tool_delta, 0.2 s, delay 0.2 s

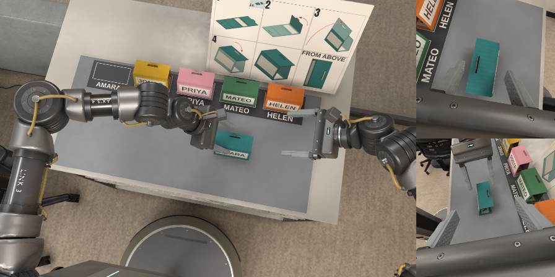R 197 900 223, -80 57 15, 19 0 98, 95. L 41 1007 237, 64 76 -13, -19 -1 -98, 68. Base. Camera 1879, -1 97 23, 100 1 0

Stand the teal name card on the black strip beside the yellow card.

R500501501500500500515 L516499514500494500505 B500500500
